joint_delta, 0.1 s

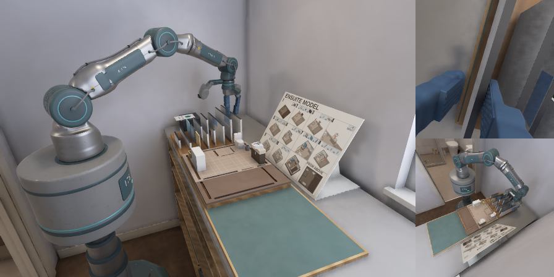R joints -35 61 56 0 63 -67, 629 418 135, 0 0 -100, -98 -22 1, 24. Torso joints 233. Base. Camera 432 -831 562, 5 91 -41, 99 -9 -7

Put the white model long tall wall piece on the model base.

R500504499500495500500 B500500500
